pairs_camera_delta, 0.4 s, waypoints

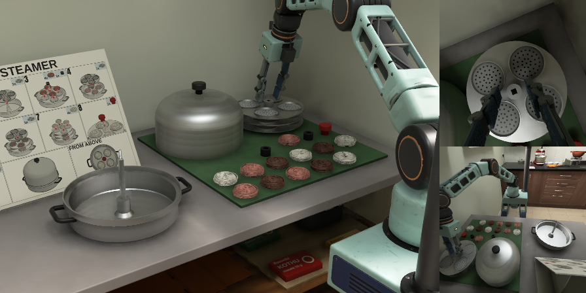R 136 -148 1710, -15 77 62, 88 -18 43, 46. Base. Camera 636, 0 -92 -40

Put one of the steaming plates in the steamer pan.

position x=+0 y=+8 z=+4 rotation rx=+0.2 ry=+0.0 rz=+0.1 | base forward=+0 left=+0 turn_left=+0.0
